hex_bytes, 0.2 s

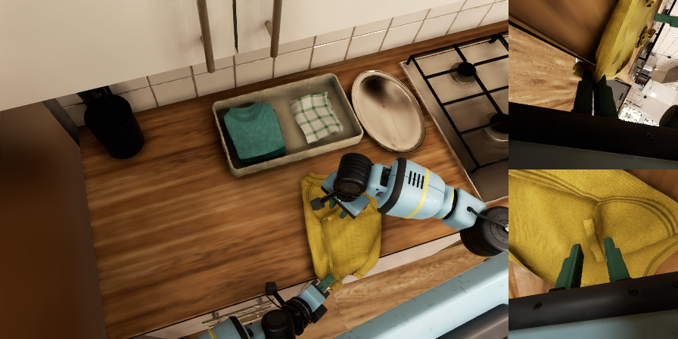R 229 990 345, 4 100 -4, -66 6 75, 28. L 191 1022 165, 64 49 59, 35 -87 33, 5. Base. Camera 1944, 0 91 42, 100 -1 0

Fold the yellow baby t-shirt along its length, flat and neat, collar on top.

80180285B7FF8037EFBDE800800800800800800FA8800800800
